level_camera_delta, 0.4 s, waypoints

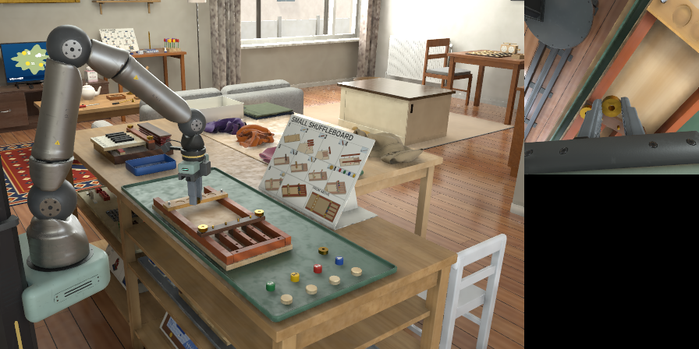R -189 560 1356, 0 100 0, 30 0 96, 25. Base. Camera 693, 0 34 94, 100 0 0

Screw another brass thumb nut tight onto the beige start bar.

R448500565500409500490 B500500500
